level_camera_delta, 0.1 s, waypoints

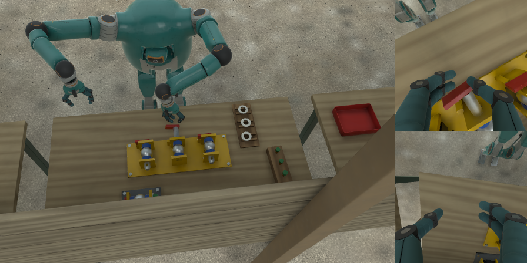R -512 1354 911, 0 100 0, 95 0 30, 66, tips 0 -42 146, 12 41 147, -12 41 147. L -76 1474 893, 20 98 -2, 90 -19 -38, 20, tips 0 19 146, 12 -18 146, -12 -18 146. Base. Camera 1558, 2 87 49, 100 -2 0

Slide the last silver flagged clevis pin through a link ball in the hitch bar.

R500499501500500500501t500500500i500501500m500501500 L500498486500500501501t500500500i500500500m500500500 B499500500
